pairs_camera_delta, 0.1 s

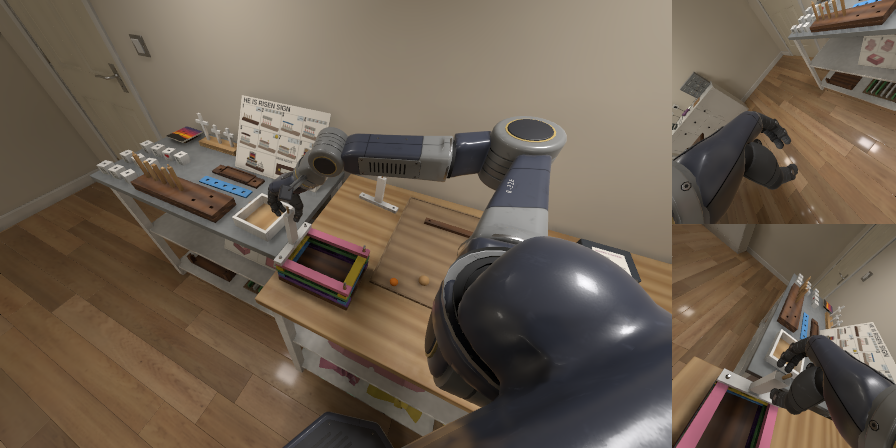R -121 -26 638, -2 67 74, -86 -39 33, 34, tips 15 22 124, 24 71 126, 6 71 125, -10 41 65, -21 39 59. L -538 292 274, 0 69 72, 70 52 -49, 32, tips 15 -23 124, 23 -70 125, 7 -70 125, -10 -40 66, -22 -39 59. Base. Head -34 46. Camera 651, 0 -69 -72

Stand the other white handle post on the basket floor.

R: position x=+17 y=-31 z=-10 rotation rx=+0.0 ry=+4.2 rz=+4.3 grip=+1 thumb thumb_x=+0 thumb_y=+0 thumb_z=+0 index index_x=+1 index_y=+0 index_z=+0 middle middle_x=+0 middle_y=+0 middle_z=+0 ring ring_x=+0 ring_y=-1 ring_z=+0 little little_x=+1 little_y=+0 little_z=+0 | L: position x=+0 y=+0 z=+0 grip=+1 thumb thumb_x=+0 thumb_y=+0 thumb_z=+0 index index_x=+0 index_y=+0 index_z=+0 middle middle_x=+0 middle_y=+0 middle_z=+0 ring ring_x=+0 ring_y=+0 ring_z=+0 little little_x=+1 little_y=+0 little_z=-1 | base forward=+0 left=+0 turn_left=+0.0
